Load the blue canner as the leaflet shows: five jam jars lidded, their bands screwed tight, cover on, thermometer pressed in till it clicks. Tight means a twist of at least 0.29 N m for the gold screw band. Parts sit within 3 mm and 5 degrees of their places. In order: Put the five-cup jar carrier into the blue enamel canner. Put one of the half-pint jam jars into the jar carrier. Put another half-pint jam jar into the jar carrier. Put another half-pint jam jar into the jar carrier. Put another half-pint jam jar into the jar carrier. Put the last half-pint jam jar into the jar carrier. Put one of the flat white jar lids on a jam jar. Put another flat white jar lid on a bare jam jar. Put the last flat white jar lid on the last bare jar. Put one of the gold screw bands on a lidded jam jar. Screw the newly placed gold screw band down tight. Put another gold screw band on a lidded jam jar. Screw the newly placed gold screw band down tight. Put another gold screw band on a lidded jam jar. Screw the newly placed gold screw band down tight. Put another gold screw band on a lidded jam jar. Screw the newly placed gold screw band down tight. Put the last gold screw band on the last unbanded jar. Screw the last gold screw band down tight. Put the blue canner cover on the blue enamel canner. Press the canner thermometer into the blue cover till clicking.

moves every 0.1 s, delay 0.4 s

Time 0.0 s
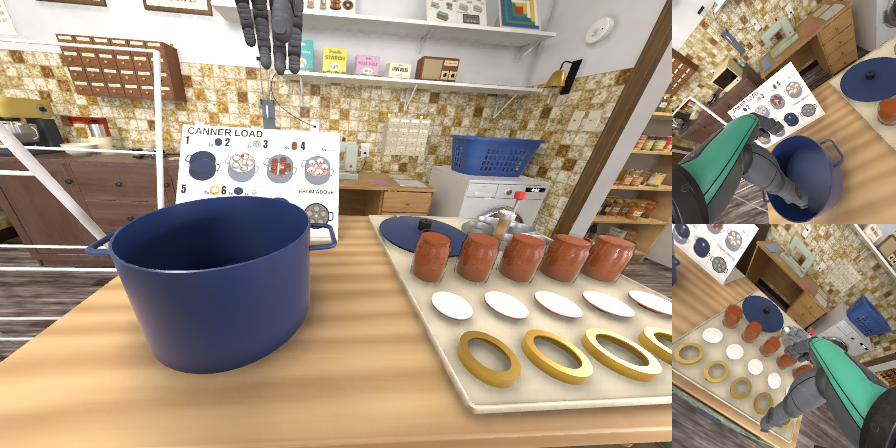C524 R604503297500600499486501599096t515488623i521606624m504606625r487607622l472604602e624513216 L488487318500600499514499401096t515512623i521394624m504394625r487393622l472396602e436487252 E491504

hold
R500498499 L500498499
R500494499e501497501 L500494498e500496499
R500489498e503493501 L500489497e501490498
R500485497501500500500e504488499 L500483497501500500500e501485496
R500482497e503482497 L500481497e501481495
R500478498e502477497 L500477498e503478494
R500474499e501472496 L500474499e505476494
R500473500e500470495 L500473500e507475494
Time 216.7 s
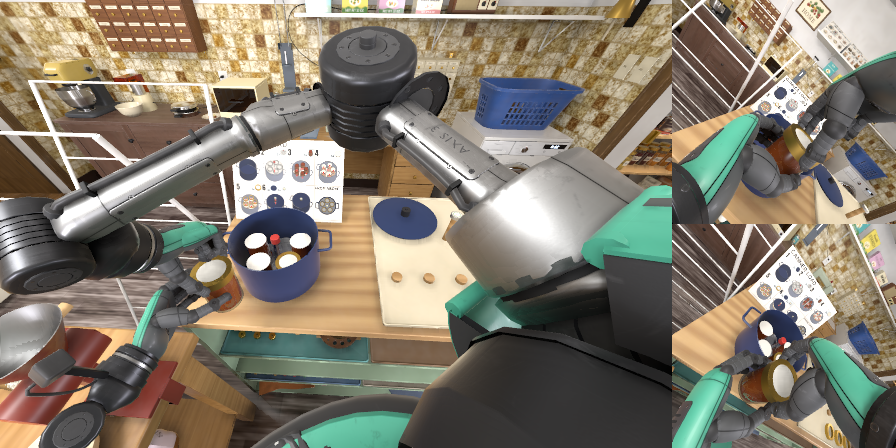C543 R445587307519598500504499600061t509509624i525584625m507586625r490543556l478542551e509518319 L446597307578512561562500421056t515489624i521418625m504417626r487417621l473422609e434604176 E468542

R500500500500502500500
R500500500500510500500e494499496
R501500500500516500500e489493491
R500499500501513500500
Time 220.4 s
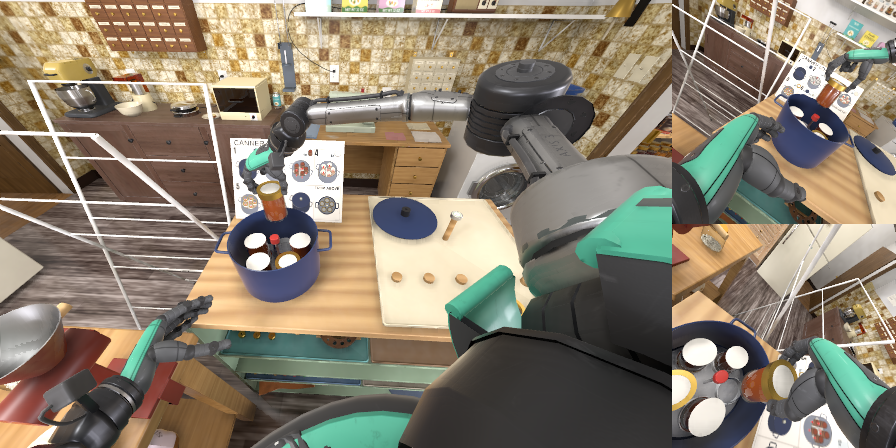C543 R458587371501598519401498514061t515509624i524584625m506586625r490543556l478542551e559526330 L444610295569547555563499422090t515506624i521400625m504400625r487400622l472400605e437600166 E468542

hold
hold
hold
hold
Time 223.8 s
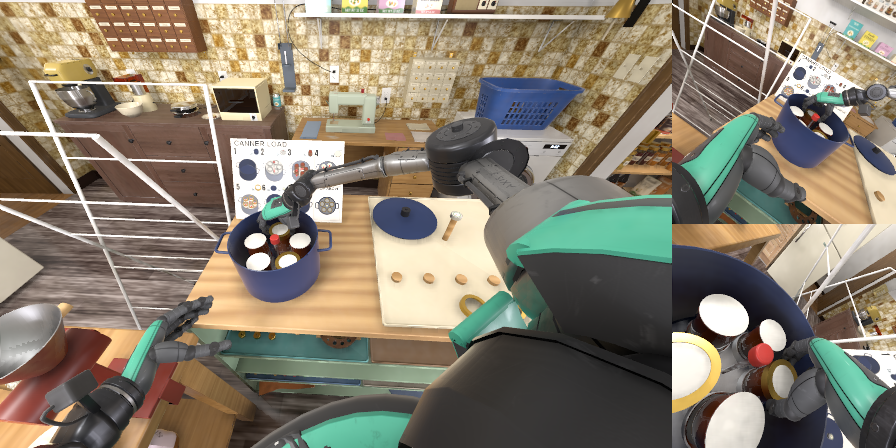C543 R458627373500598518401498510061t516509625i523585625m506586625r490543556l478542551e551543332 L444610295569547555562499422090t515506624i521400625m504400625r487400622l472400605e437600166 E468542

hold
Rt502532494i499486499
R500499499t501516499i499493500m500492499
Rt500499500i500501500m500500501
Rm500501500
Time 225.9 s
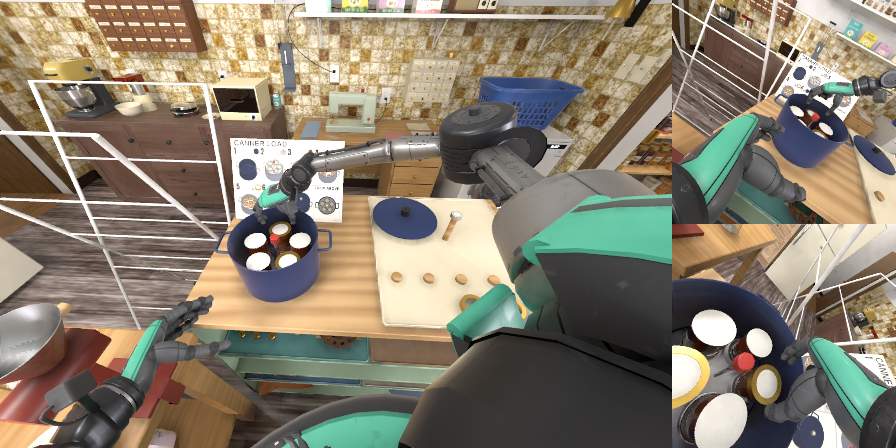C543 R458616373500598519401498510073t515503625i523591625m506590625r490540564l479539559e555536332 L444610295569547555562499422090t515506624i521400625m504400625r487400622l472400605e437600166 E468542

R567511521497503500500
R566511520497503499500
R566511518498503499500e528504485
R567511514498503500500e528503482
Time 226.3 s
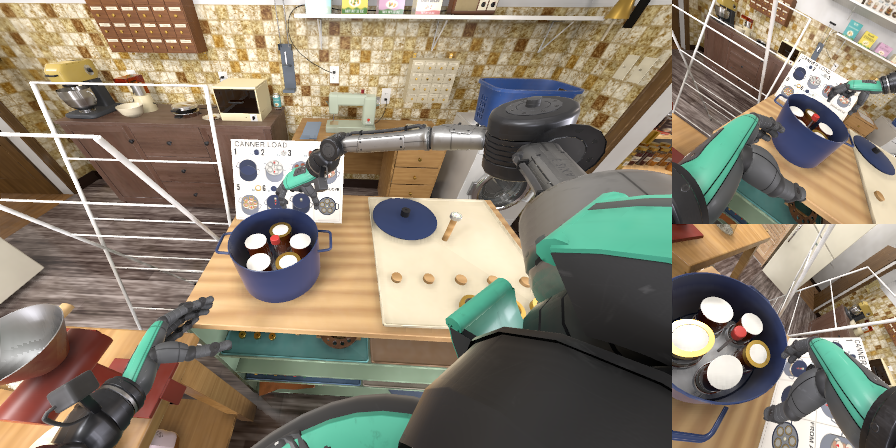C543 R475605379501599517401498513079t515499625i523594625m506594625r490540566l479539559e571535328 L444611295569547555562499422090t515506624i521400625m504400625r487400622l472400605e437600166 E468542

R568511509498503500500e527504482
R569510502497503500500
R568511494497504500500
R566510484498504500500
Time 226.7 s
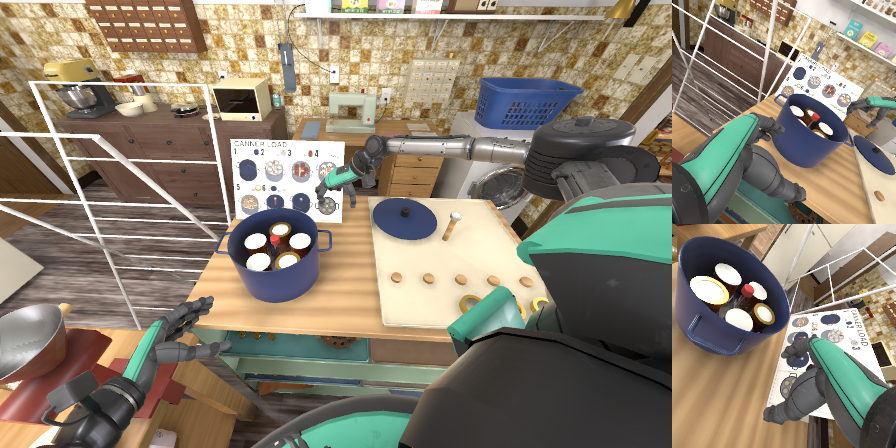C543 R506610387502599513402499518080t515499625i523594625m506594625r490540566l479539559e585538321 L444610295569547555562499422090t515506624i521400625m504400625r487400622l472400605e437600166 E468542

R563509475498503500500
R559509466498502500500
R555509459498502500500
R550508453498502500500
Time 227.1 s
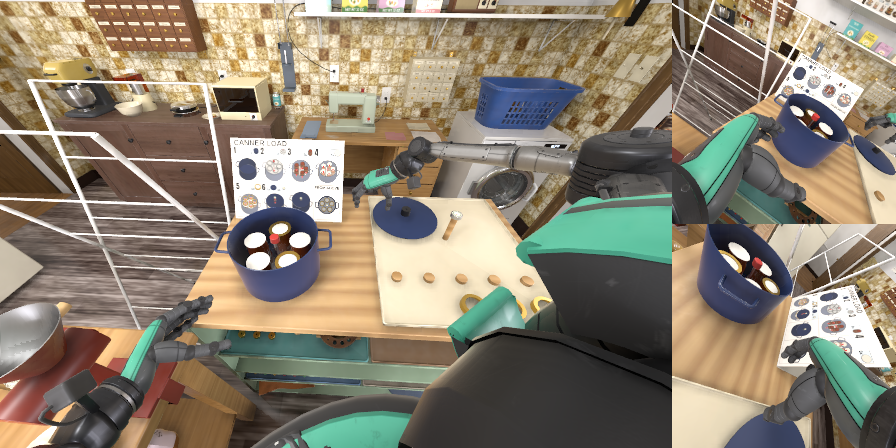C543 R534614388501600510403499522080t515499625i523594625m506594625r490540566l479539559e597539312 L444610295569547555562499422090t515506624i521400625m504400625r487400622l472400605e437600166 E468542

R546508448498502500500
R541507445498502500500e521498445
R538507442498502500500
R537506441498502500500
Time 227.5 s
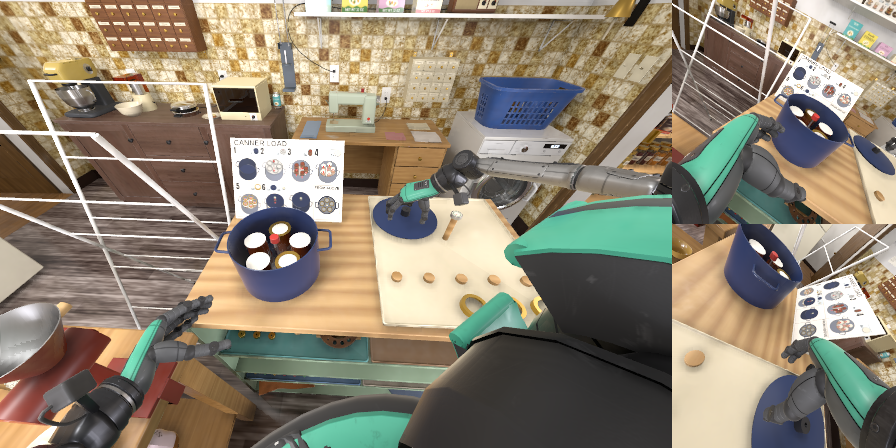C543 R558617375501600508403499526080t515499625i523594625m506594625r490540566l479539559e610539296 L444610295569547555562499422090t515506624i521400625m504400625r487400622l472400605e437600166 E468542

R538508441
R537513443498501500500
R534520446497501501500
R527529457
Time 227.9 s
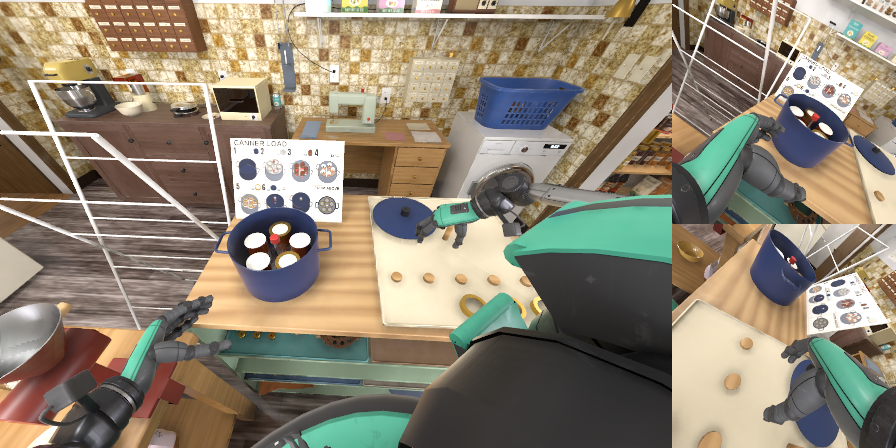C543 R576620354501600507404499529080t515499625i523594625m506594625r490540566l479539559e619538273 L444610295569547555562499422090t515506624i521400625m504400625r487400622l472400605e437600166 E468542

R519534470499501500500
R510531485
R504523494
R500512499
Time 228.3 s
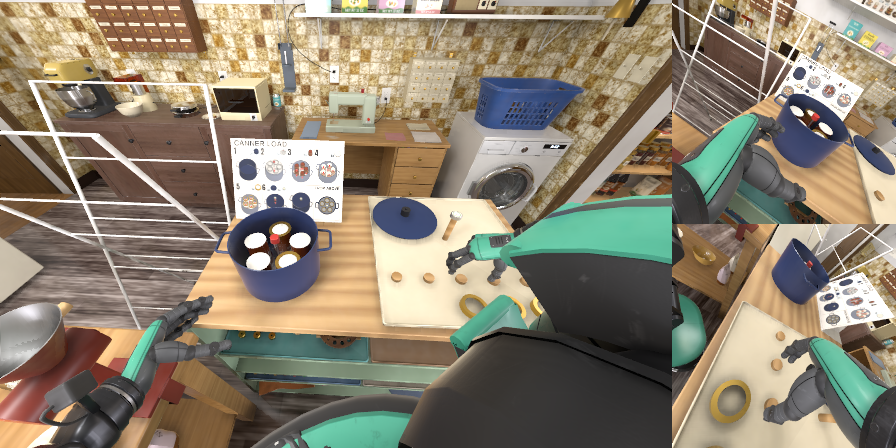C543 R591625330501600505405500531080t515499625i523594625m506594625r490540566l479539559e620536252 L444610295569547555562499422090t515506624i521400625m504400625r487400622l472400605e437600167 E468542

R500504500
hold
hold
hold
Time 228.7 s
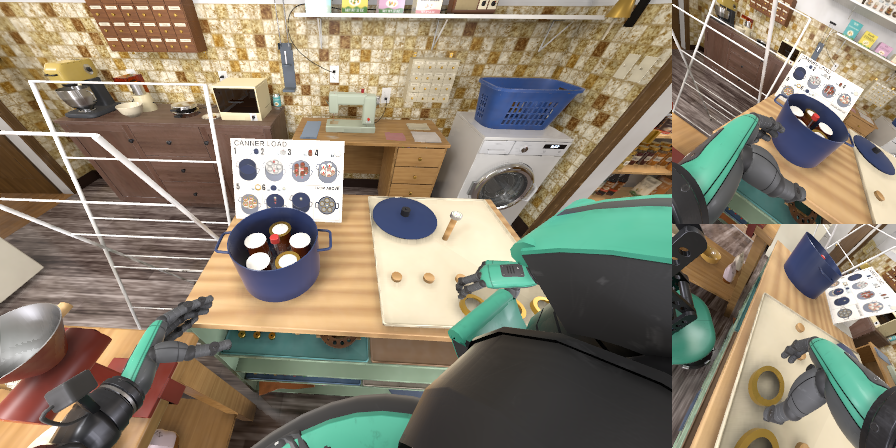C543 R596636322501600504405500532080t515499625i523594625m506594625r490540566l479539559e619541248 L444610295569547555562499422090t515506624i521400625m504400625r487400622l472400605e437600166 E468542

hold
hold
hold
R500501501
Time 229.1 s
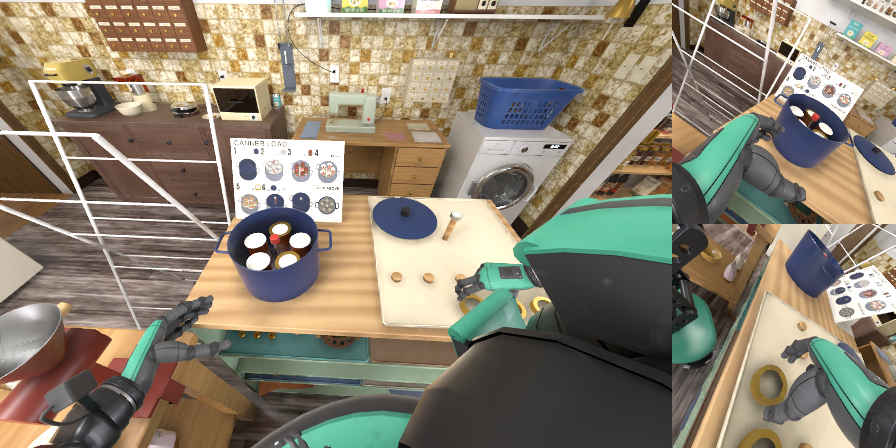C543 R596638322501600504405500532080t515499625i523594625m506594625r490540566l479539559e619541249 L444610295569547555562499422090t515506624i521400625m504400625r487400622l472400605e437600166 E468542

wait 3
R499508501
R499517502t500502500i500497500m500497500
R499521503t500507500i500492500m500492500
R500519501t500511500i500488500m500488500
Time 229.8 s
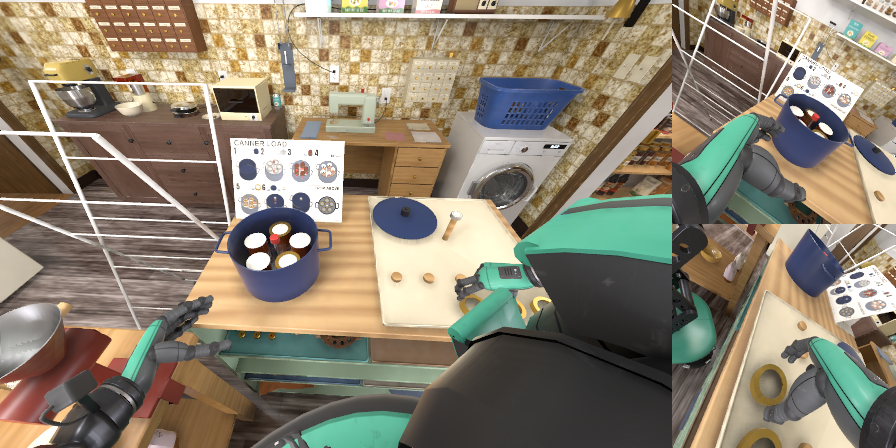C543 R596639322501600504405500532080t515499625i523594625m506594625r490540566l479539559e619541249 L444610295569547555562499422090t515506624i521400625m504400625r487400622l472400605e437600166 E468542

R500511500t500510500i500488500m500488500
R500504500t500510500i500494500m500495500
Rt500505500i500498500
Rt501520499i499492500m500493499r500500498l500501498
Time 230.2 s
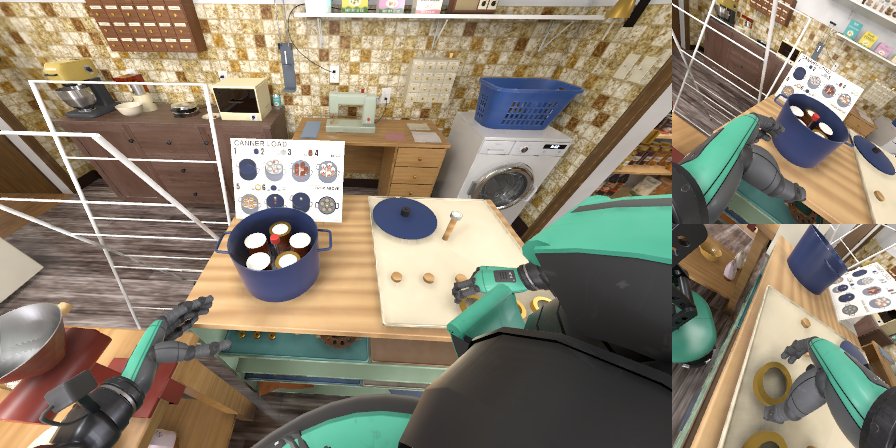C543 R596644323501600504405500532075t515501625i523591625m506591625r490540566l479539559e619544252 L444610295569547555562499422090t515506624i521400625m504400625r487400622l472400605e437600166 E468542

R500499500t502533496i499485499m500486497r500500497l501500497
R500491500t503536494i499483498m500484496
R500481500t503536493i499480497m499482495r500500497l501500497
R500467500r500500497
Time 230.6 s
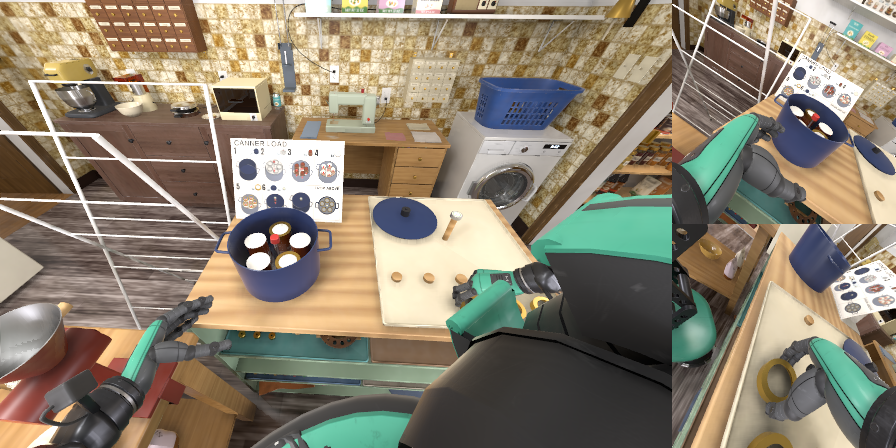C543 R596647323501600504405500532063t515506625i524585625m506584626r490540566l479539559e619546253 L444610295569547555562499422090t515506624i521400625m504400625r487400622l472400605e437600167 E468542

R500455499i498481498m499482496l500500498
R499442499m500483496r500500497l500500498
R495435501
R482437508r500501497l500501498
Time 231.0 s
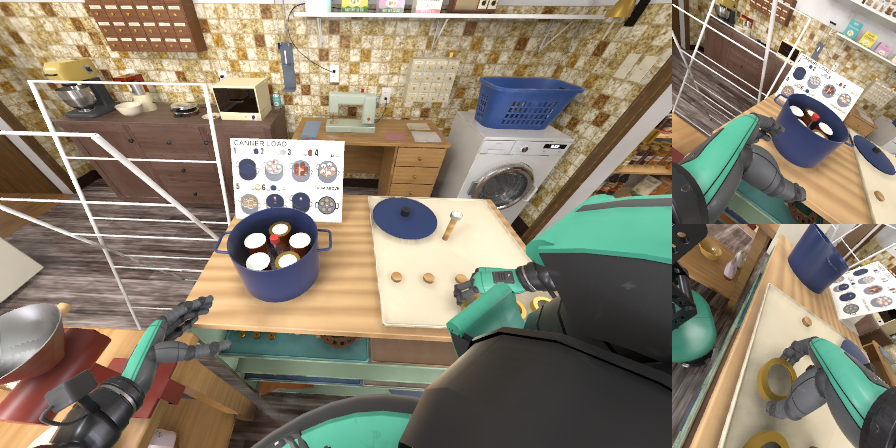C543 R596643323501600504405500532061t515508625i524584625m506584625r490540562l479539556e619544251 L444610295569547555562499422090t515506624i521400625m504400625r487400622l472400605e437600166 E468542

R467445515
R452459523
R442473527r500501499l500501499
R436486530
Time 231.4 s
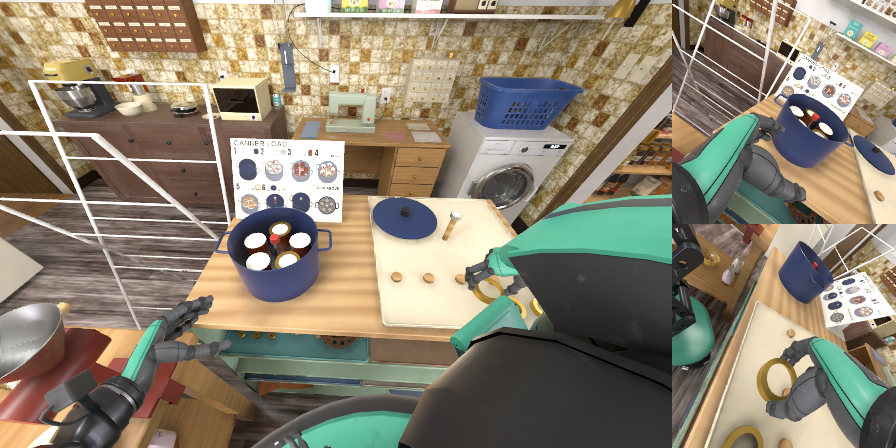C543 R595622323502600504405500532061t515508625i524584625m506583625r490540559l479539554e618534244 L444610295569547555562499422090t515506624i521400625m504400625r487400622l472400605e437600166 E468542

R435493530500499501500
R433497528r499501499l500501499
R432498525
R430499520501499500500
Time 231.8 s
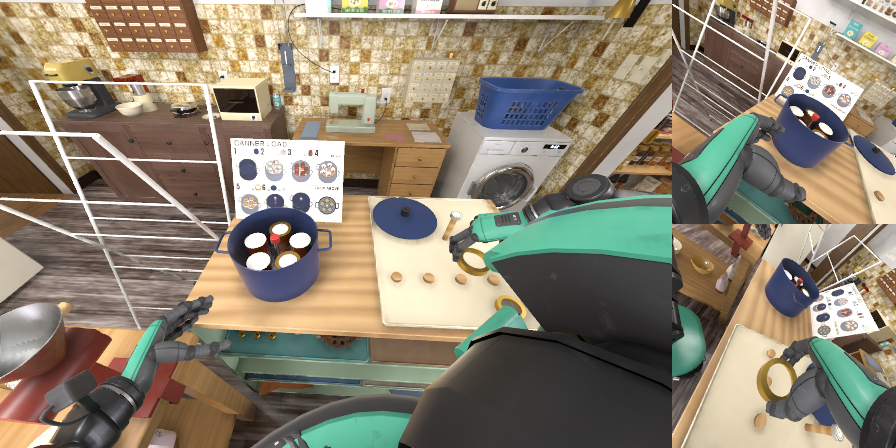C543 R581605330502600504405500532061t515508625i524584625m506583625r490541557l479540552e619527249 L444610295569547555563499422090t515506624i521400625m504400625r487400622l472400605e437600167 E468542

R430499517
R429499514
R429499511501500501500
R428499508
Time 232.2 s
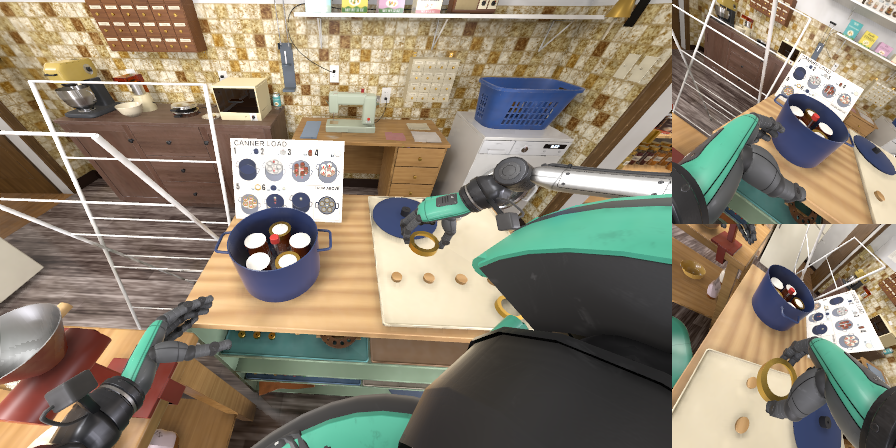C543 R555602341501600503405500531061t515508625i524584625m506583625r490542556l478541551e618527270 L444610295569547555563499422090t515506624i521400625m504400625r487400622l472400605e437600166 E468542

R428500506
R428500504
R428499502501499500500e452523546
R428499501
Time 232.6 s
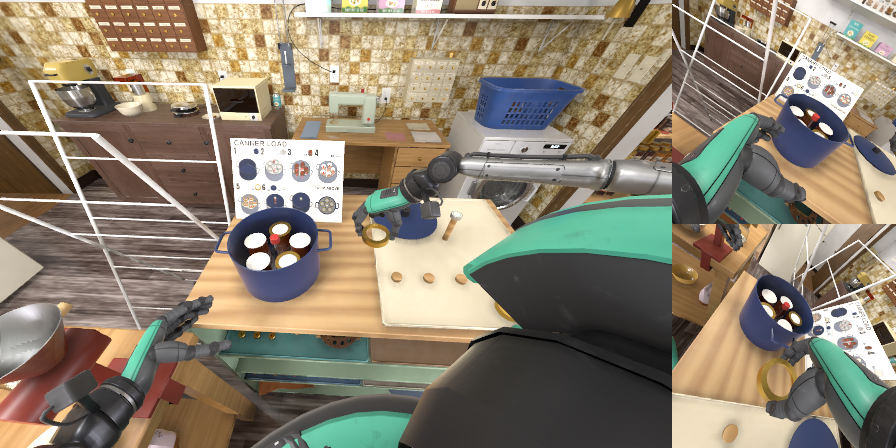C543 R523603348502600503404501530061t515508625i524584625m506583625r490542556l478542551e611534293 L444610295569547555563499422090t515506624i521400625m504400625r487400622l472400605e437600166 E468542

R428499500
R428501498
R429500497501499501500
R436500496
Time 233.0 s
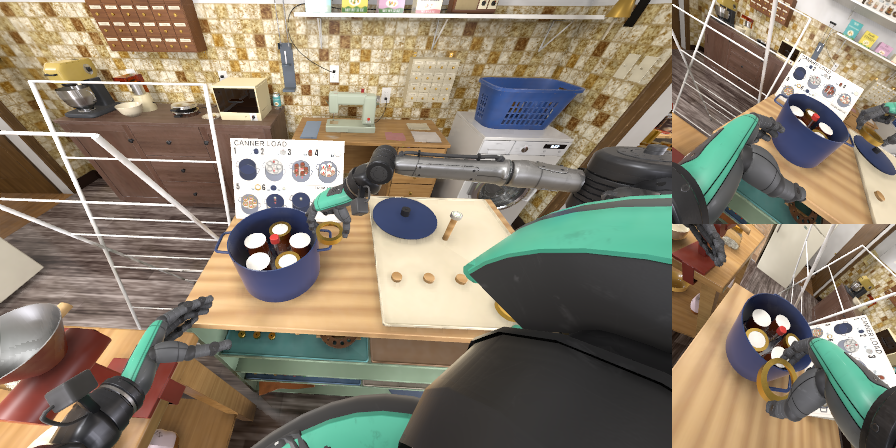C543 R494603349501600502404501529061t515508625i524584625m506583625r490542556l478542551e595545314 L444610295569547555563499422090t515506624i521400625m504400625r487400622l472400605e437600166 E468542

R445499496e449505512
R459500497
R473500499
R487500500
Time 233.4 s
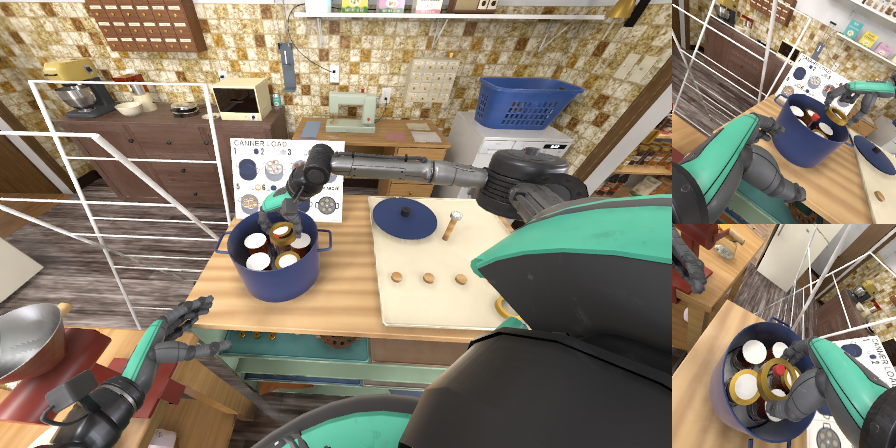C543 R465603348502600502404501528061t515508625i524584625m506583625r490542556l478542551e571552327 L444610295569547555563499422090t515506624i521400625m504400625r487400622l472400605e437600166 E468542

hold
hold
hold
hold
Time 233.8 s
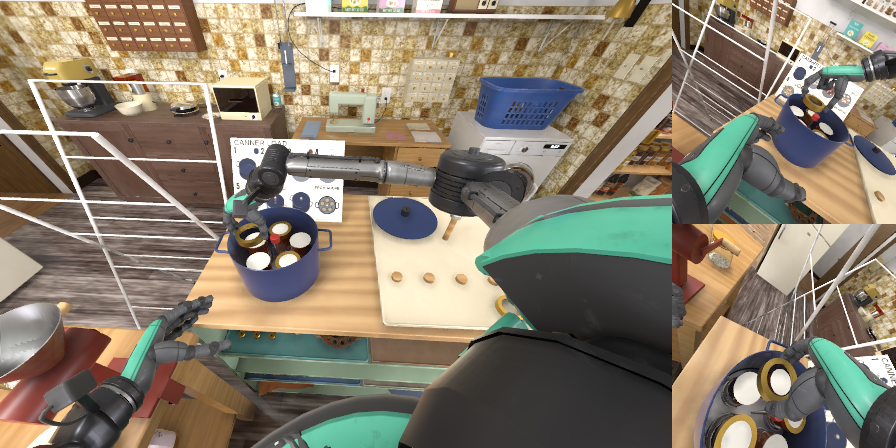C543 R447603347501600503404501527061t515508625i524584625m506583625r490542556l478542551e554553330 L444610295569547555563499422090t515506624i521400625m504400625r487400622l472400605e437600166 E468542

hold
hold
R502509498
R504520495499500500500
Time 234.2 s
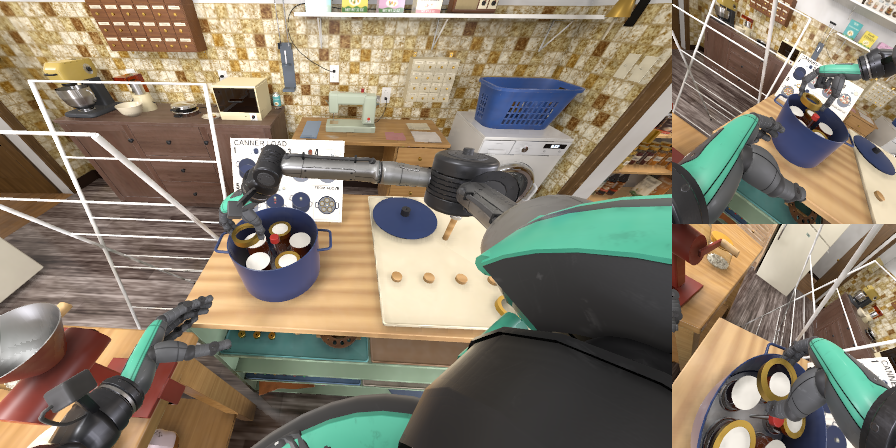C543 R446603347501600503404500527061t515508625i524584625m506583625r490542556l478542551e553553330 L444610295569547555562499422090t515506624i521400625m504400625r487400622l472400605e437600166 E468542

R507533492498500499500
R507539491498500499500
R505537493
R502529497
R500520499
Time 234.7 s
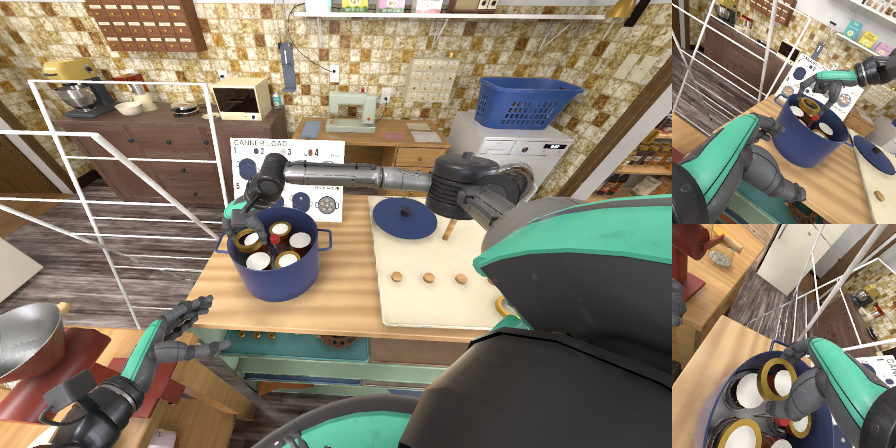C543 R447608346501600502404500527061t515508625i524584625m506583625r490542556l478542551e554555330 L444610295569547555562499422090t515506624i521400625m504400625r487400622l472400605e437600166 E468542

R500515500
R500511500e498501499
R500510500
R500507500500505500500
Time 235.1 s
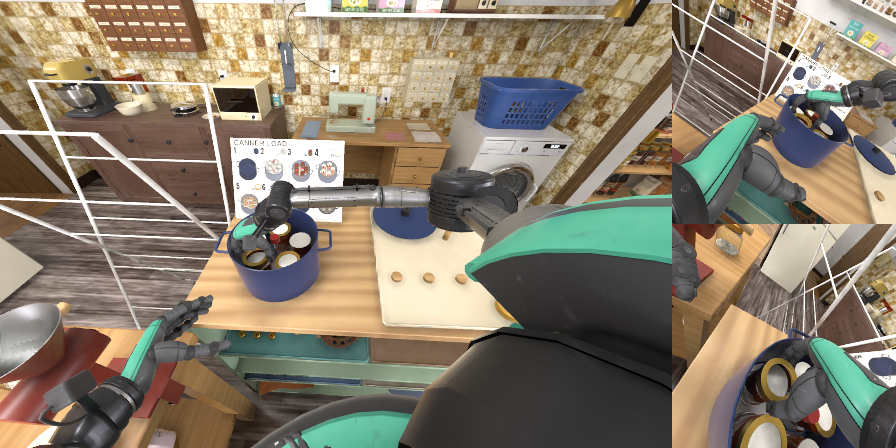C543 R449622343502600501404502527061t515508625i524584625m506583625r490542556l478542551e554561328 L444610295569547555562499422090t515506624i521400625m504400625r487400622l472400605e437600166 E468542

R501507500499511500500
R501507500499518500500t502536493m500484497r500501500
R501506500500524500500
R501506500500530500500
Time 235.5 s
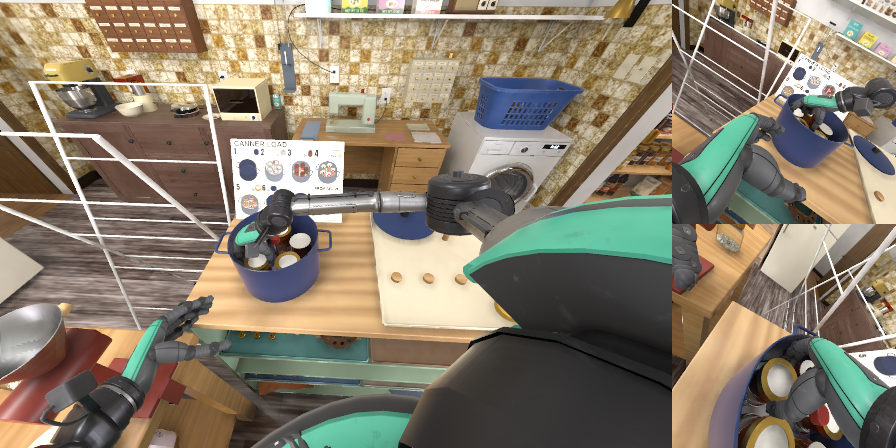C543 R448626344501600501404501528061t515507624i524584625m506583625r490542556l478542551e553562328 L444610295569547555562499422090t515506624i521400625m504400625r487400622l472400605e437600167 E468542

R501506500500532500500
R500506500500531500500t505536494e485510497
R500506500500527499500
R500506500499521499500
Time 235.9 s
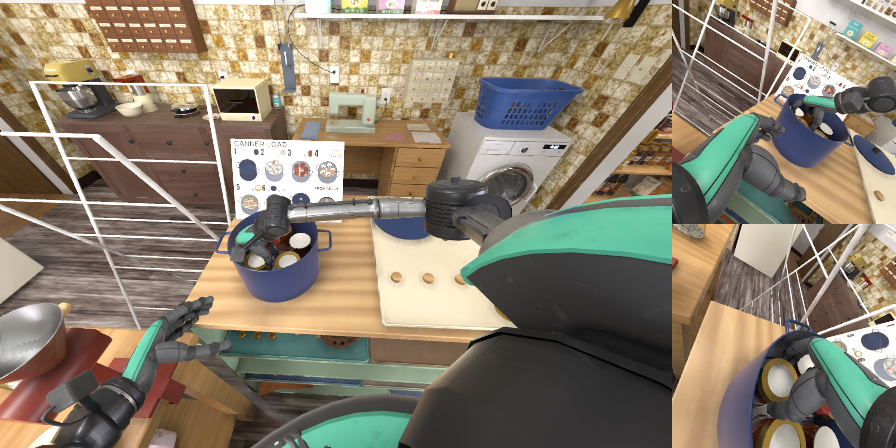C543 R448626344501600501415500552061t513507624i524583625m507583625r490543556l478542551e553565327 L444610295569547555562499422090t515506624i521400625m504400625r487400622l472400605e437600167 E468542

R501506500499514500500t507536494
R501506500500508500500
hold
hold
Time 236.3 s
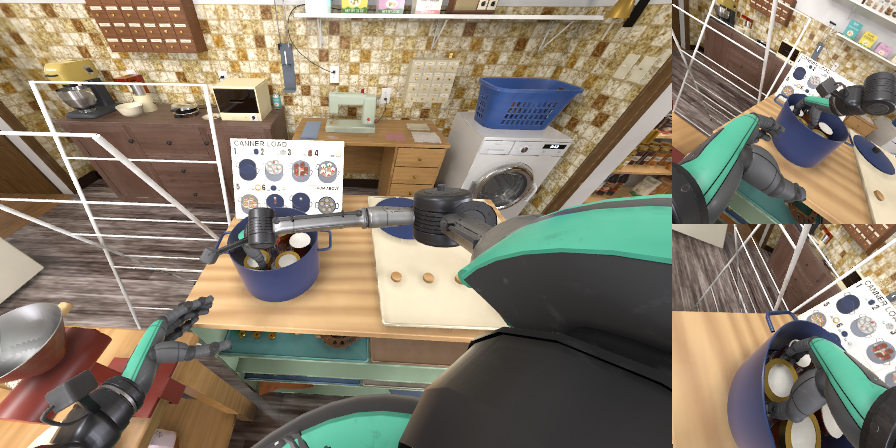C543 R448626344501600500439501579061t512507624i524583625m507583625r490543556l478542551e548568326 L444610295569547555562499422090t515506624i521400625m504400625r487400622l472400605e437600167 E468542

hold
R500497500
R500486500
R500473500500499500500
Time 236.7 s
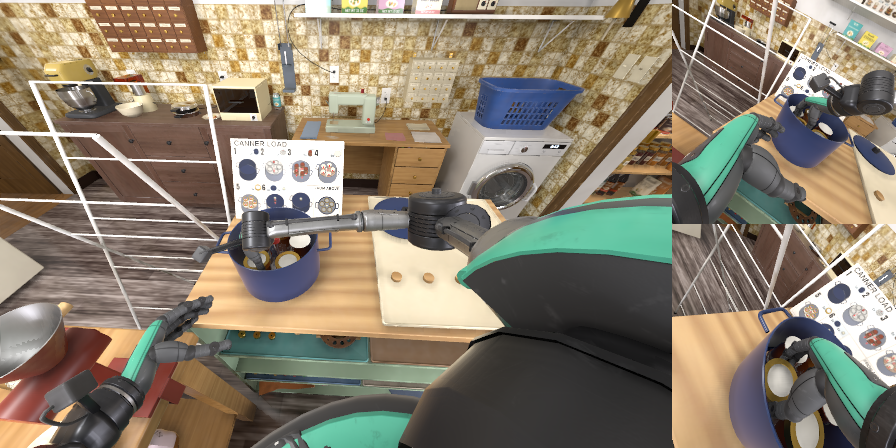C543 R448626344501600500450501586061t514507624i524583625m507583625r490543556l478542551e546569325 L444610295569547555562499422090t515506624i521400625m504400625r487400622l472400605e437600167 E468542

R500462500500494500500
R500457499500479500500e513477509
R500453499500462499500
R501452500500452499500
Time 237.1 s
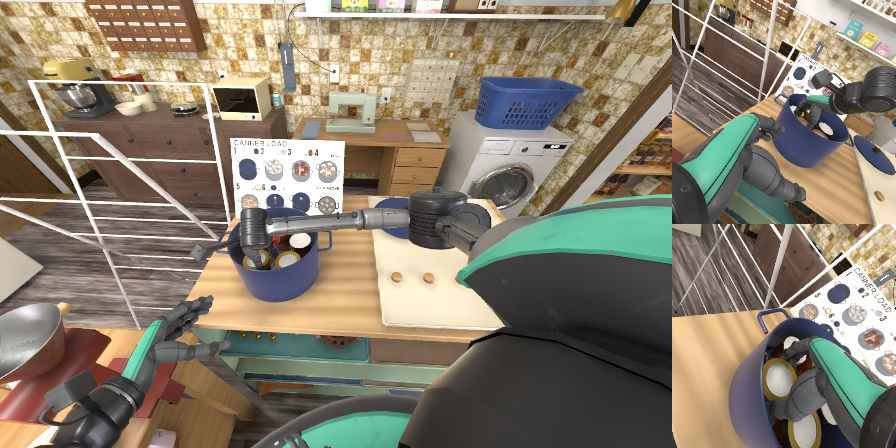C543 R449624343502600499450502586061t516507624i524584625m507583625r490543556l478542551e546569325 L444610295569547555562499422090t515506624i521400625m504400625r487400622l472400605e437600166 E468542

R501453499500448500500
R502457496499447500500 L500496504502500498500
R503461491499447500500 L501491508505500495500
R506470483499447500500t501536493i498481497 L501485513509500490500
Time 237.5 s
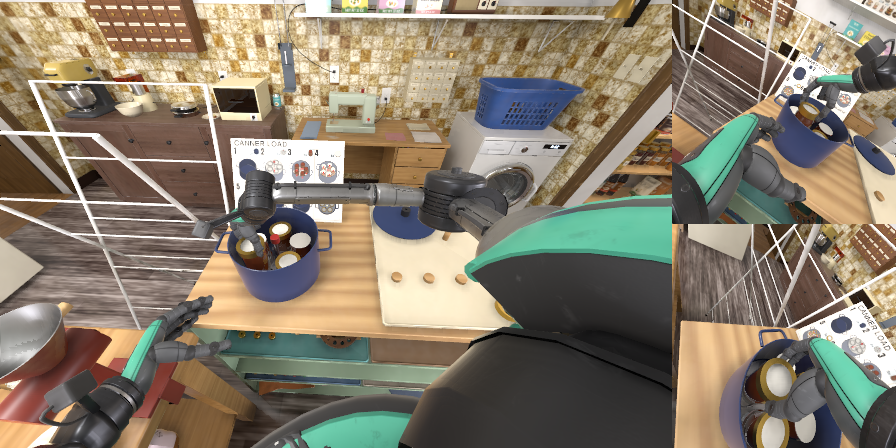C543 R449606343503600500422502563061t517507624i524584625m507583625r490543556l478542551e551561328 L444610295569547555562499422090t515506624i521400625m504400625r487400622l472400605e437600166 E468542

R509478476499447500500 L501481517511500487500
R512488467499446500500 L501479519511500486500
R514495461499446500500 L502480518511500487500
R512500458499447499500e477503500 L501485514509499490500
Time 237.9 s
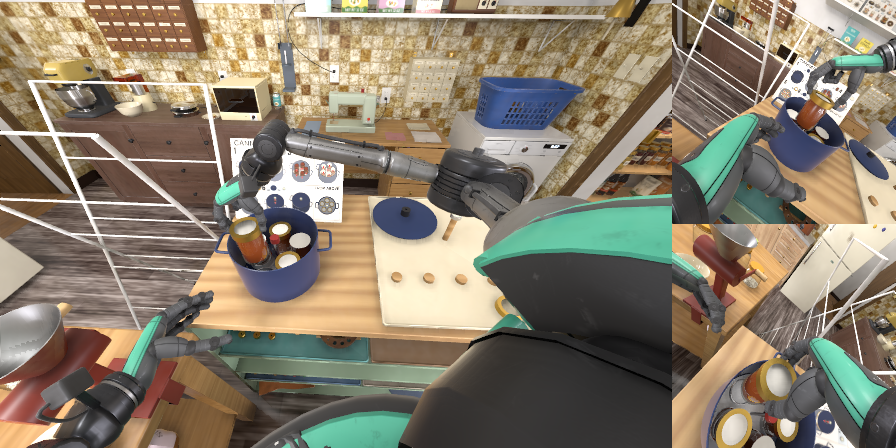C543 R450590341502600502400502495061t517507624i524584625m506583625r490543556l478542551e555553330 L444608297571541557562499422090t515506624i521400625m504400625r487400622l472400605e436600167 E468542

R507501458499447499500e468499500 L501489509506499493500
R496499461499446498500 L500494504
R486496465499447498500
R479495470499452498500 L499500500
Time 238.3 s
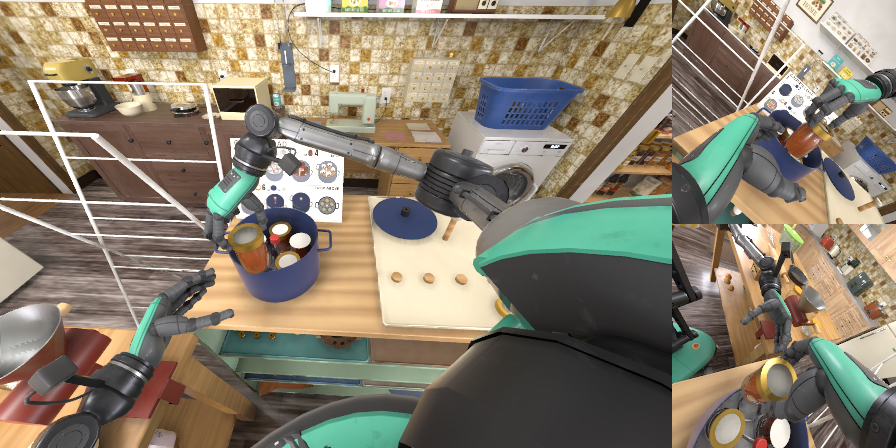C543 R455586327500600503430502428061t516507624i524584625m506583625r490543556l478542551e550554330 L445599305577518561562500422090t515506624i521400625m504400625r487400622l472400605e434602173 E468542

R477495475500458499500e445481487 Lt500497500i500503500m500503500r500502500l500502501
R481496483500469499500e459475489 Lt500494501i500502500m500502500r500503500
R488496489500480500500t500536494e472478492 Lt500482502i500508502m500505501l500502501
R495498495500490500500e486489495 Lt500496500i500501500m500501500
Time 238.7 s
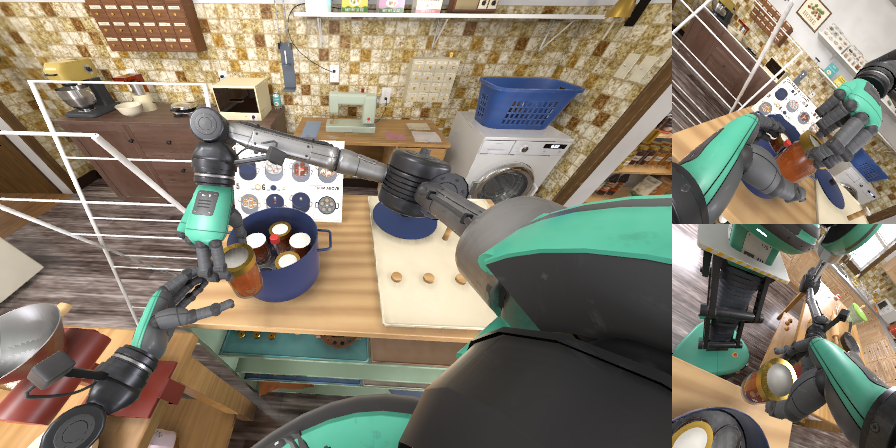C543 R452586313499600501496501400061t516507624i524584625m506583625r490543556l478542551e533553329 L445596307577513562563500422090t515506624i521400625m504400625r487400622l472400605e434603175 E468542

Re494495498 Lt500504499m500501500
hold
hold
R500498499
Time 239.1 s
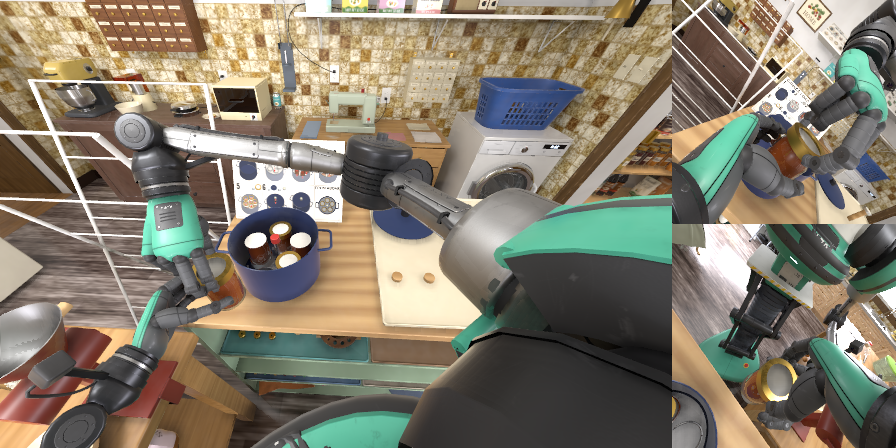C543 R445585307499600501535501406061t515507624i524584625m506583625r490543556l478542551e516546325 L445597307577512562563500422076t515495626i521405626m504404626r487403622l472402606e434603175 E468542

Rt504536493i498482498
hold
hold
hold
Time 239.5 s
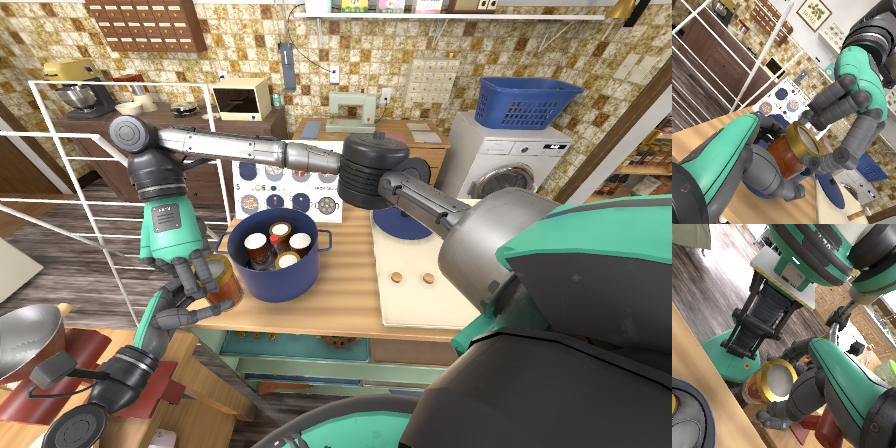C543 R445586307499600501536501407061t514507624i524583625m506583625r490543556l478542551e514545324 L445597307577513562563500422083t515502624i521404626m504404625r487403622l472402606e434603175 E468542

hold
Lt500497500i500501500m500502500r500501500l500501501
L500499500t500492500i500507500m500507500r500507500l500506502
L501500500t500487500i500511500m500512500r500512500l500511503
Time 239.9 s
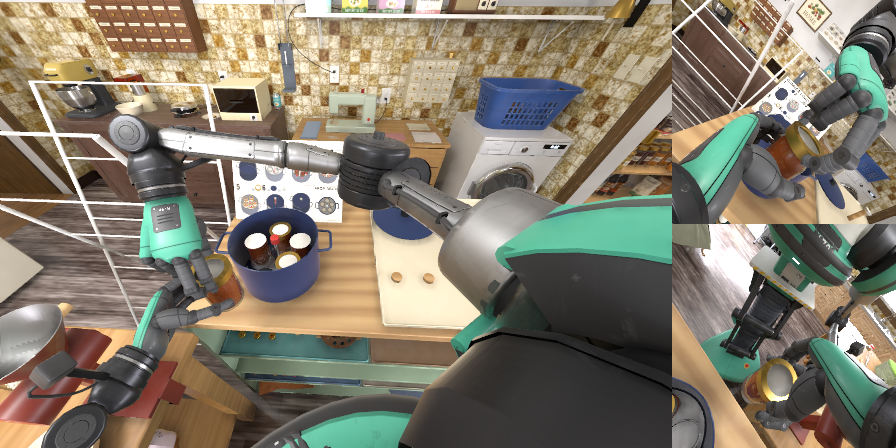C543 R445586307499600501536501407061t515507624i523584625m506583625r490543556l478542551e514545324 L445597307577513562563500422084t515503624i521404626m504404625r487403622l472402606e434603175 E468542

L501501500t500487500i500511500m500512500r500512500l500512502
Lt500488500i500511500m500512500r500512500l499511500
Lt500501500i500511500m500507500r500511500
Lt500485499i500505500m500503499r500502500l499499499
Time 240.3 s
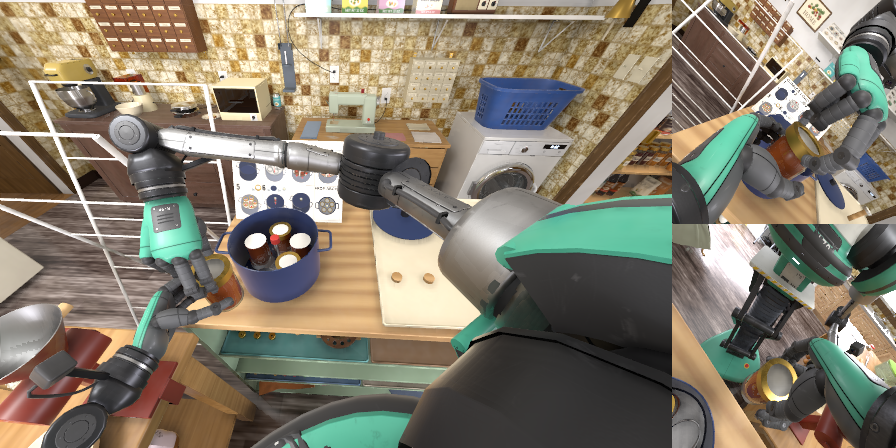C543 R445586307499600501536501407061t515508624i523584625m506583625r490543556l478542551e515545324 L445597307577513562563500422075t515498624i521408626m504408625r487407622l473408608e434603175 E468542

R500498500500501500500 Lt502466494i500512499m500506499r501503499
R500498501500509500500e507491505 Lt503452487i500517497m500508498r501504499
R500498500500518500500 Lt503455488i499520497m500511498
R501499500501530500500e525497511 Lt503455486i499524496m501515497l500503500
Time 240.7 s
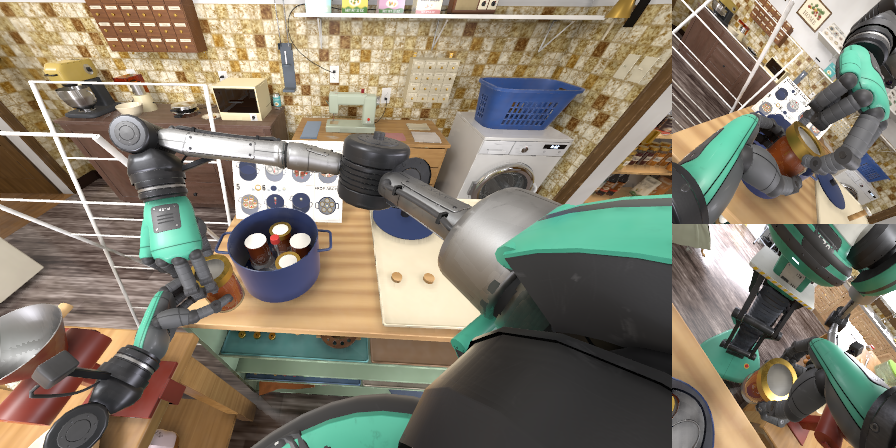C543 R445586306499600501536501407061t515508624i523584625m506583625r490543556l478542551e514545324 L445597307577513562563500422059t516492624i521418626m504417626r487417622l473421609e434603175 E468542

R501498500500540501500
R501498501500549501500
R501499501500555501500
R500499501500557501500 Ll501503500
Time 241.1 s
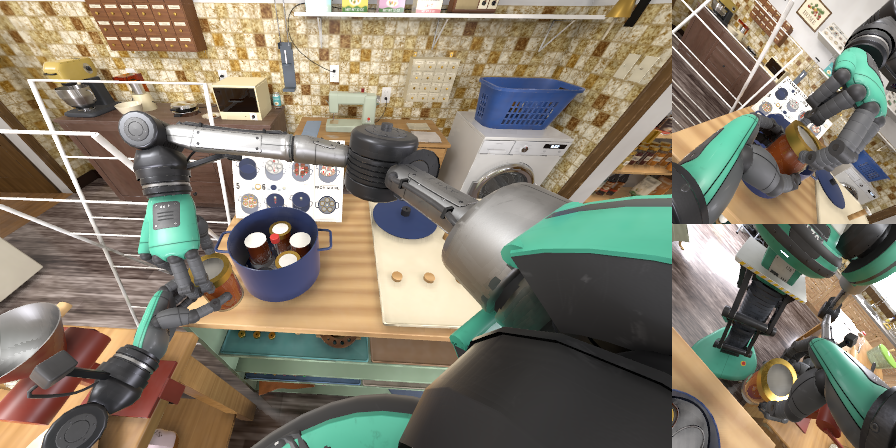C543 R445585307499600501520501402061t515508624i523584625m506583625r490543556l478542551e517542326 L446597307577513562563500422056t515488624i521417626m504416625r487416622l472418609e434603175 E468542

R500498501500557502500e546493506
R500498500500556502500
R500498500500554502500
R500498500500551502500e520481501
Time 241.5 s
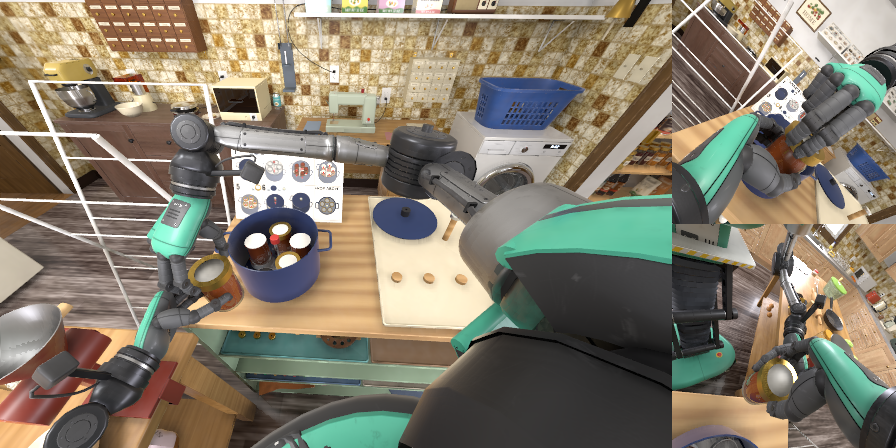C543 R445586307501600502453502412061t514508624i523584625m506583625r490543556l478542551e533544330 L445597307577513562563500422056t515488624i521417626m504416626r487416622l472420609e434603175 E468542

R501498500500549502500e509480500
R501498500500549502500
R500497500500552502500e484488499 Lm500516497l500501500
R500498499500555501500
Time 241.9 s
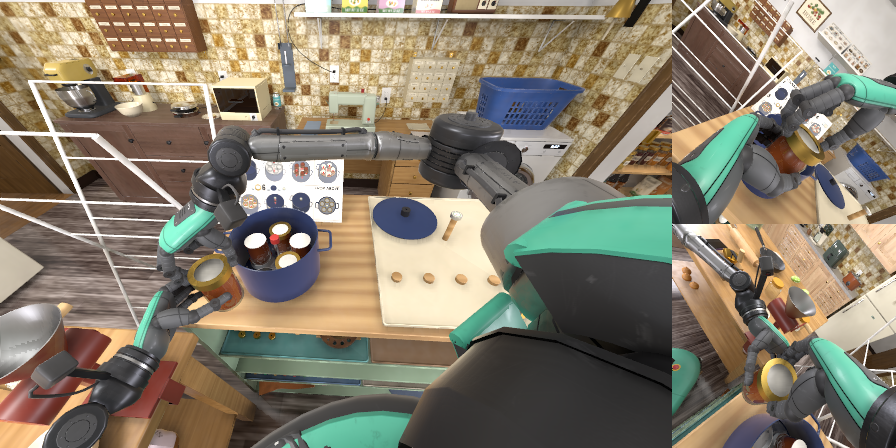C543 R445586308502600501405502469061t514508624i523584625m506583625r490543556l478542551e548541332 L445597307577513562563500422056t516488624i521417626m504416625r487416622l473421609e434603175 E468542

R500497499501556501500e461492498
R500499499501557501500
R500498499501558501500e446498490
R500497499500558501500e446492486
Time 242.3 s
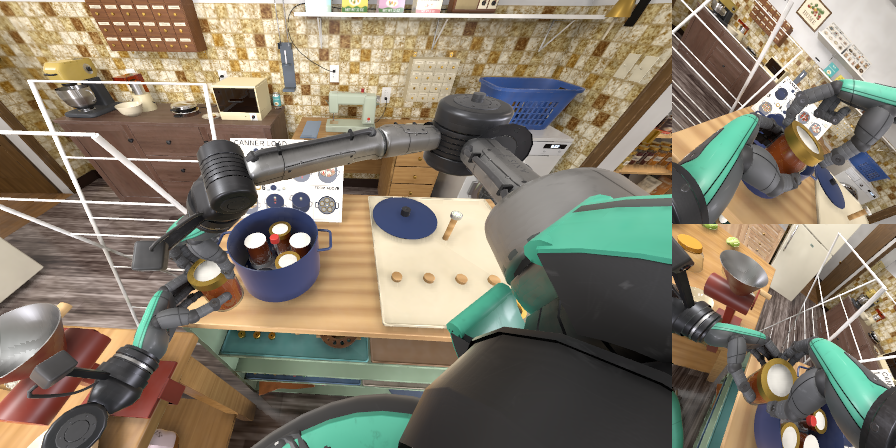C543 R446586308502600499407502538061t514508624i523584625m506583625r490543556l478542551e548535332 L445597307577513562563500422056t516488624i521417626m504416626r487416622l473421609e434604175 E468542

R500498498500557500500e450474481
R500499498501556500500e453464476
R500497498501553500500e459463473
R500496498501546500500e469469475 Lt501455486i500525495
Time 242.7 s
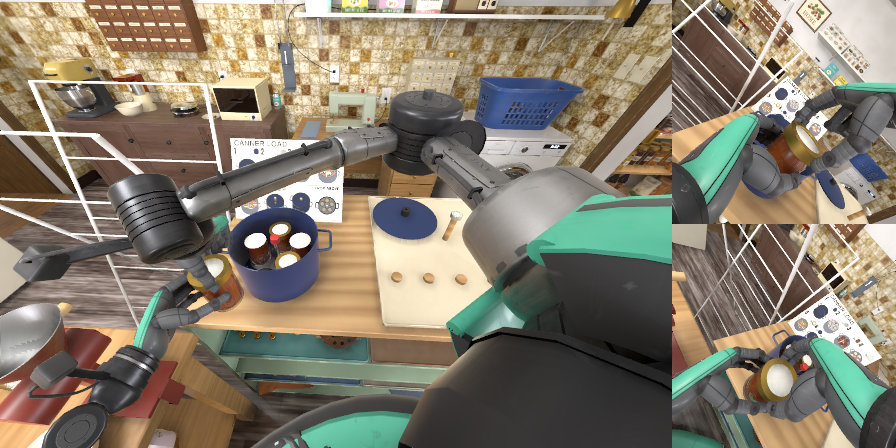C543 R446586308501600498462502593061t514508624i523584625m506583625r490543556l478542551e531533330 L445597307577513562563500422056t516488624i521417626m504416626r487416622l472421609e434603175 E468542

R500497498500533500500e478478480
R500498499500522500500t503522498i499488499m500490498e487484486
R500499500499515500500t500504500i500498500m500498500e492486489
R500499500500511501500t500499500i500501500m500501500e494488491
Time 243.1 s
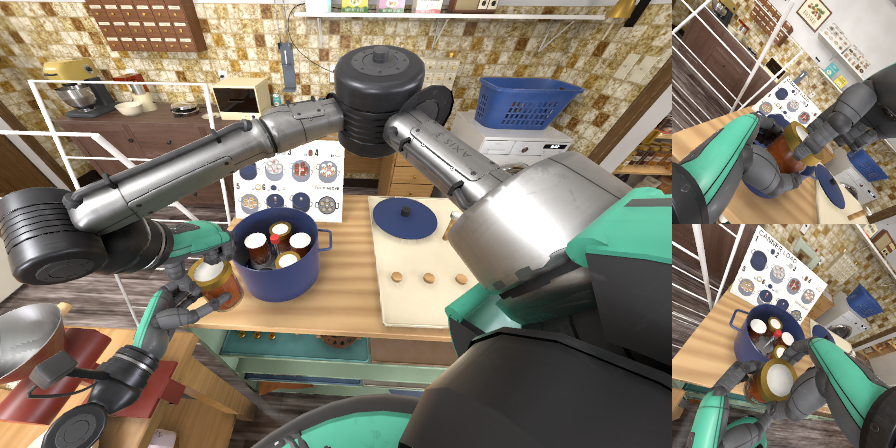C543 R446586307500600499536501593061t514508624i523584625m506583625r490543556l478542551e513521322 L445597307577513562563500422056t517488624i521417626m504416626r487416622l472421609e434603175 E468542

R500498499500506501500t500499500i500501500m500501500
Rt500499500i500502500m500501500
Rt501498500i500502500m500502500 L500499500
Rt501493500i500507500m500507500r500499502l500499502
